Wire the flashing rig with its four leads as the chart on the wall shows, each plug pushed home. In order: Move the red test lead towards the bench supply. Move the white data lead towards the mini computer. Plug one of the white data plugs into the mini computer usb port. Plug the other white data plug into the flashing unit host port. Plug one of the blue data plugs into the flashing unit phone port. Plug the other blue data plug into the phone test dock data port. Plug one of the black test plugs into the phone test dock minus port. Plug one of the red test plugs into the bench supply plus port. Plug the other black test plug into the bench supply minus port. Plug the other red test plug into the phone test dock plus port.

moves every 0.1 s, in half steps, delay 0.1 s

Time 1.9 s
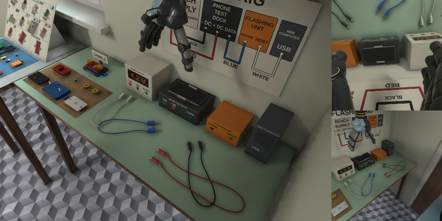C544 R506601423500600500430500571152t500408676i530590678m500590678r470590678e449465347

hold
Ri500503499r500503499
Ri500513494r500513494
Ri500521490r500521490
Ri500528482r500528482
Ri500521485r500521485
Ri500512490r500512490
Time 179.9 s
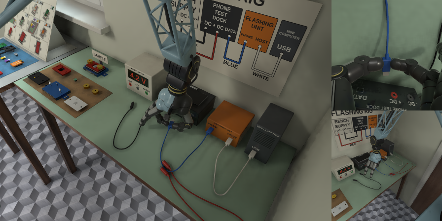C544 R511664401492600503407491536011t500482658i530600673m500516659r470603673e484497346

R513498501502506499500t500511494i500501500m500484491r500499500
R529496501506514498500t500515491i500501500m500478487
R548494501511522495500i500499501r500497501
R558494503514526496500t500515491i500497501m500478487r500495502
R550496511510520498500i500496501r500494503
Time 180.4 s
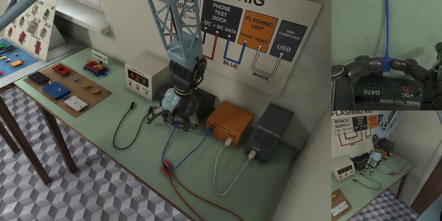C544 R518663401495599509411491546009t500483658i530598675m500515659r470600674e485497344

R535498515506510498500
R515500515i500499501e498504510
hold
hold
hold
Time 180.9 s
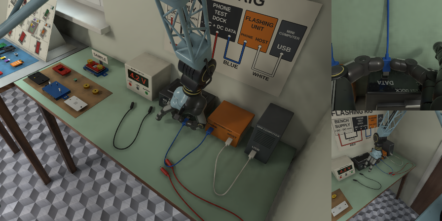C544 R524663404496599513415490551009t500483658i530595676m500515659r470595676e487499342

R500500500
R503498501
R503498503
R504500505
R503500507
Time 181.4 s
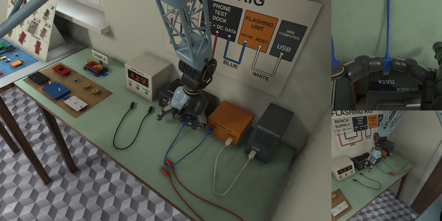C544 R525663404496599513415490551009t500483658i530595677m500515659r470595676e487499342

R505500507
R505498507
R505498507
R504498509
R504498509500498500500
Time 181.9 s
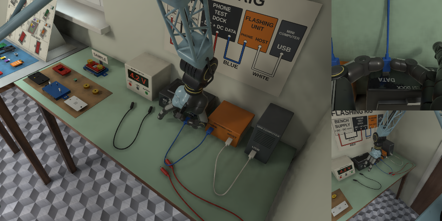C544 R526663405496599512415490551009t500483658i530595677m500515659r470595676e487500343

hold
hold
hold
R503498507500498500500
R504498509500494500500
hold
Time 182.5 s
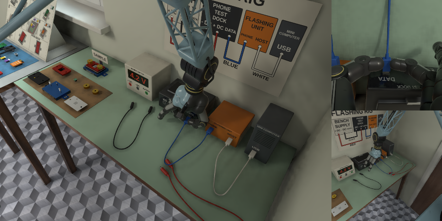C544 R526663406496599512414490550009t500483658i530595677m500515659r470595676e488500343

Rt500512493m500483492
R500500504t500504498m500494498
R497500499500502500500t500499500m500499500
R491502495501504497500m500501500
R486502488501506497500m500499500
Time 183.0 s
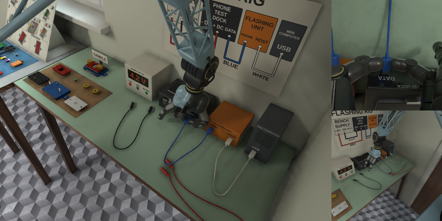C544 R526663406496599512413490548010t500483658i530595677m500516660r470595676e488500343

R482502484500506496500m500500499
R485502485500506496500
R488502492m500499499
Rm500499500
hold
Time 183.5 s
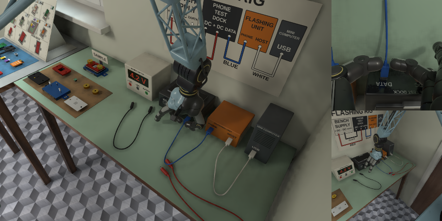C544 R523663403500599513415493553011t500481658i530595677m500516659r470595676e485497344

Rt500502500i500530480m500500501r500530481
Rt500505500m500497501
Rm500496501
Rt500505500
Rt500498500m500495500
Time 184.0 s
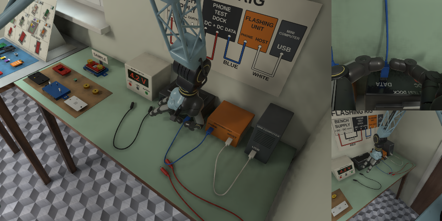C544 R523663403500599513415493553006t500485658i530622659m500514660r470622659e485497344

R500500500m500495500
Rt500499500m500499500
R501498502t500506497i500497503m500495496r500497502
R502498506t500509495i500493506m500492494r500493506
R503496507t500508496m500491494r500493506
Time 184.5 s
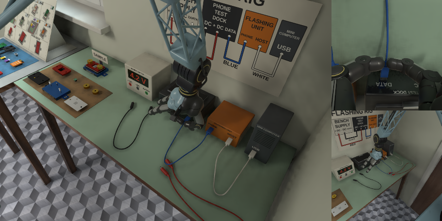C544 R523663403500599513415493553002t500484658i530624657m500509660r470624657e485497344

R504496509t500508496i500492506m500489494r500492506
R505496511t500509495i500492506m500487492r500492506
R506498513t500510494i500492506m500485491r500492506
R506498515500500500500t500512493i500492505m500483489r500492505
R506498515t500513492i500492505m500481488r500492505
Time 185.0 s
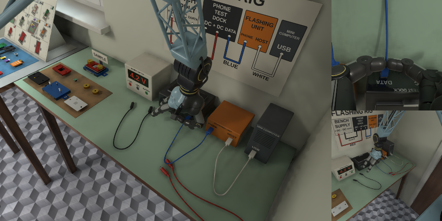C544 R523662404499599513416493553000t500486658i530613666m500509659r470613666e485497344

R506498515t500515491i500492505m500479486r500492505
R506498515i500492505r500492505
R507498517t500515490i500492505m500478485r500492504
R510496518i500494503
R510496518
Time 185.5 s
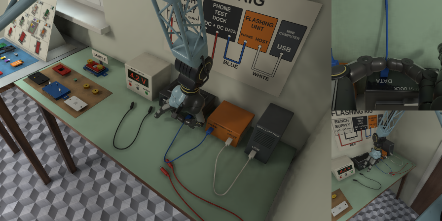C544 R524662405499599512416493553000t500487658i530601674m500509659r470601674e485498345

Rr500496502
R507498512i500498501
R505500507
R501500502
R499502498
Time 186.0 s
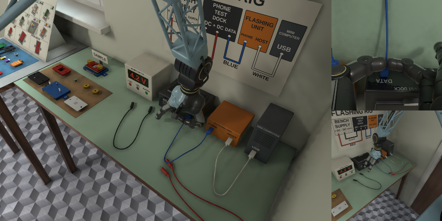C544 R524662405499599513416493553000t500487658i530596676m500509659r470595677e485498345

R499502498
R499500498
hold
hold
hold
Rt500515491r500501499
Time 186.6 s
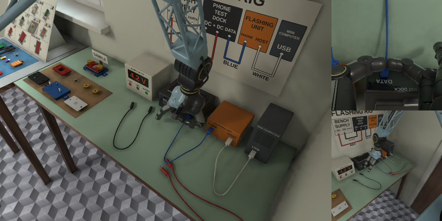C544 R524663405499599513416493553000t500487658i530596676m500509659r470594677e485498345

Rt500510493i500507496m500485490r500508496
Rt500500498i500520488m500498497r500517491
Rt500494500i500521487m500508501r500522487
Rt500492501i500516489m500510501r500519487
Rt500492501i500513489m500511502r500515489
Rt500496501m500505501r500510492
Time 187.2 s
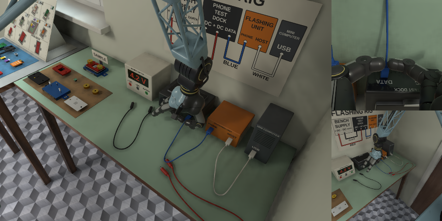C544 R524663404499599513416493553007t500484657i530616664m500514659r470615665e485498344

Rt500499500m500501500
R500498500i500503498m500499500
R497486499i500501500r500501499
R493474499
R472468510502494499500
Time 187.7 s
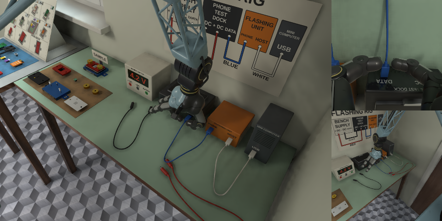C544 R524662404499599513415493553015t500480658i530625656m500518660r470623658e485497344

R448474527503486501500t500498500m500502500
R426486545503478503500t500496500m500504500
R415498554506472504500
R408506559506470504500m500502500
R410508559506472504500
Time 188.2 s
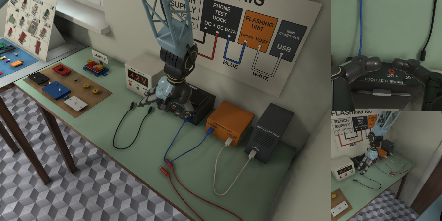C544 R510657412497599515409491540020t500477658i530624657m500521660r470623658e481492345

R417508555506474504500
R428512546504478505500
R457522527502486504500
R481528512
R496520502
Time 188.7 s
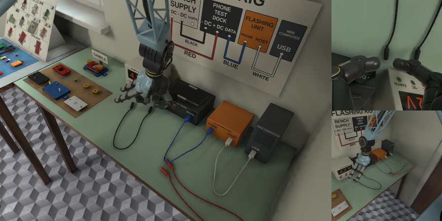C544 R491660425490598517403487520022t500476658i530624657m500521660r470623658e480495352

hold
hold
R500500500
R500504500
R501514502502504499500
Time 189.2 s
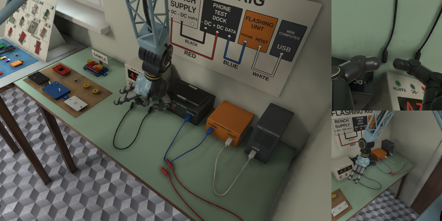C544 R490662425490598518403486520022t500476658i530624657m500521660r470623658e481497353

R501528502502508499500
R499536503500508500500
R500534500
R500518500
R500506500
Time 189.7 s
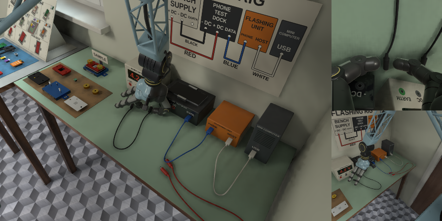C544 R490669426491598518404486524022t500476658i530624657m500521660r470623658e482501356

Rt500504501m500496500
Rt500505501m500495500
R498504501501500502500m500495500
Rt500503501m500495500
Rt500502501m500495500
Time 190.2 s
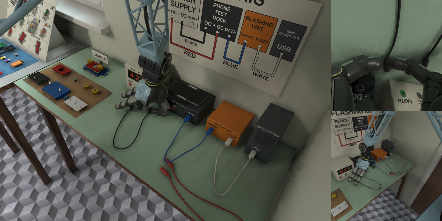C544 R491669426491598518404487524013t500481657i530624657m500517660r470623658e482502356

R497502499t500502501m500495500
Rt500502501m500495500
Rt500499500m500499499
Rt500500499i500498502m500496497r500499500
Rt500501499i500494505m500496497r500495504
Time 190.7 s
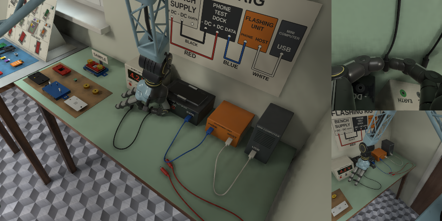C544 R491669426491598519404486524006t500483657i530624657m500513661r470623658e482502356

R498500501i500492507m500495498r500493506
R498494501t500502500i500492507r500494505
R498484501i500492506r500496503e491486500
R499472498t500503499
R500472500i500496503m500497499
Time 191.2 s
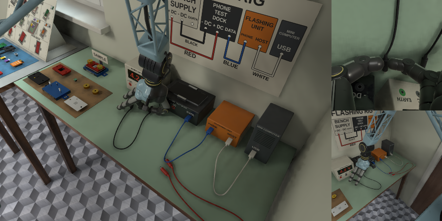C544 R490668426490598519404486524005t500483657i530615665m500511660r470614666e481501356

Rt500502499i500497502m500498499r500501499
R500498500i500499501
Ri500501499m500498499r500502498
Rr500500499
R502498495500504500500t500504499i500504497m500495498r500499501
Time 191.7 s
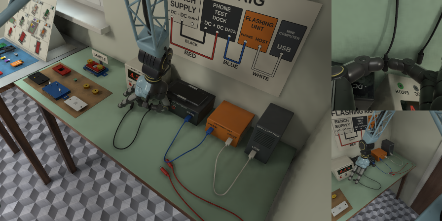C544 R490665426490598519404486524005t500483657i530612668m500511660r470613667e480498355

R504494489498510501500t500506497i500504497m500492496r500494503
R508486477499520503500t500507496i500502498m500490494r500492505
R514476466498530505500t500508496i500498501m500489494
R522480466497534503500i500498501m500487493r500492505
R529492485496528500500t500509495r500492504
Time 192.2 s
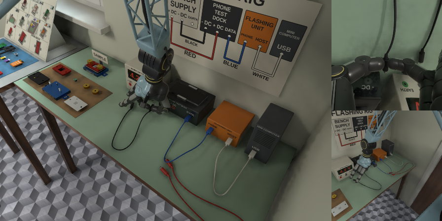C544 R492662421491598519408485537005t500484658i530608670m500511660r470606670e479495352

R529504507495518498500i500504497m500486492r500494503
R523510518496510495500t500510494i500506496m500485491r500498501
R513508514m500484491r500501499
Rt500511494i500505497r500499500
Rt500508496i500502498m500488494r500496502
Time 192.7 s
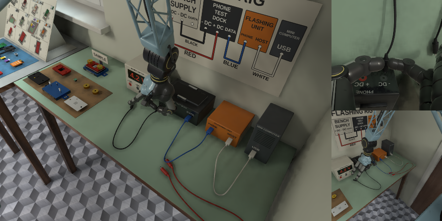C544 R498662422495598517415487551005t500484658i530606671m500512660r470599674e477494356

R502500499i500501499
hold
R503500503i500496502r500498501
R511498510
R515496515498500501500i500495503
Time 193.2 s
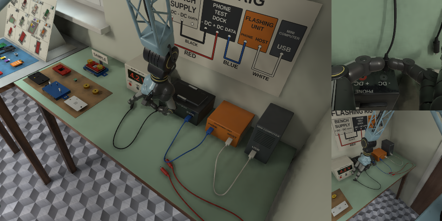C544 R498662422496598517415487551004t500484658i530607670m500512661r470596676e476495357

R513498516i500495503
R508500514
R507500512
R507498510t500509495m500487493
R506498508t500510493m500485491
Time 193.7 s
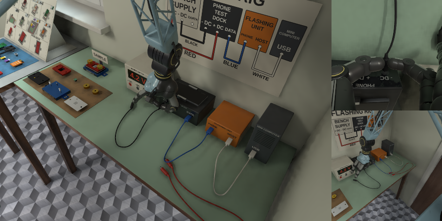C544 R501662425495599516415488551004t500484658i530601674m500511661r470595676e477496358

Rt500512492m500483489
R504498505t500513492m500480488
R503498503t500514491m500478486
Rt500516490m500476484
Rt500516489
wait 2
R501500502t500508495m500487493
R500502500t500500501m500499500
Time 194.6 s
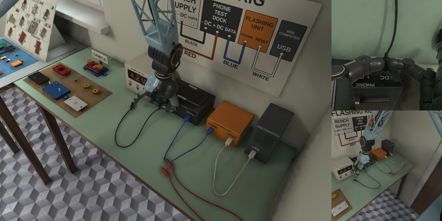C544 R501662425495599516414488550004t500484658i530600674m500511661r470595676e477497358

R495502493501502497500t500499500m500501500
R488504488503500497500m500501500
R485504485502500495500
R487504484503500497500t500499500m500501500
R490502491503500497500t500499500i500507496m500503500r500509496
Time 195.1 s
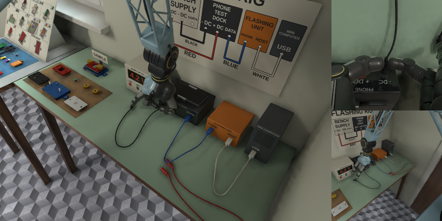C544 R499663423498598518414489550006t500483658i530600674m500512661r470595676e476495358

Ri500510494r500512494
Rt500500499i500514491m500502499r500518490
Rt500503499i500520485m500496499r500523483
R502500499t500506499m500494499
Rt500505500r500512490
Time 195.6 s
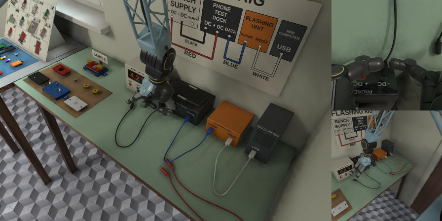C544 R498663422499598519414489549006t500484658i530618663m500513660r470617664e475494358

Rt500504500m500495500
Rt500499500m500494500
R502498504m500497499
R502496506t500506497i500498501m500490494r500497503
R504494509t500513493i500495504m500483488r500494505
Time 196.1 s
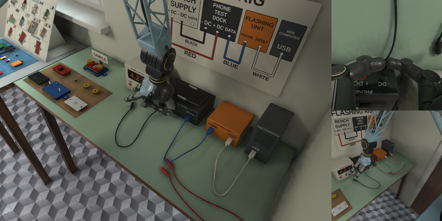C544 R498663422499598519414489549000t500485658i530625657m500508661r470625656e475494358

R504494509t500517489i500492507m500476482r500493506
R506494513t500517489i500492506r500492506
R506496515t500513492i500492506m500482488r500492506
R509496516t500511494i500492506m500485491r500492506
R510496518t500508496i500492505m500488494r500492505
